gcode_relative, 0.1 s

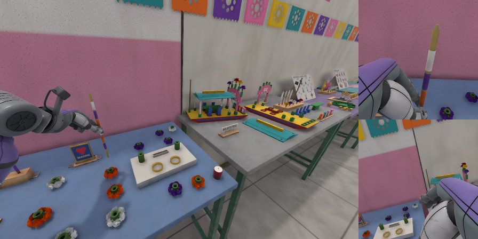R 311 -366 409, 17 76 -63, 98 -5 21, 96, tips 15 -12 123, 21 106 124, 4 106 125, -13 107 122. L 630 231 222, 39 -51 -77, -83 -55 -5, 0, tips 15 -38 125, 16 -56 126, 6 -44 67, -10 -41 60. Base. Head -6 26. Camera 212 -10 448, 90 -9 -43, -10 -99 0

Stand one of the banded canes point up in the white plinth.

T2 G91 G1 X6.7 Y-23.3 Z-2.1 A0.0 B0.0 C-0.9 S0.0
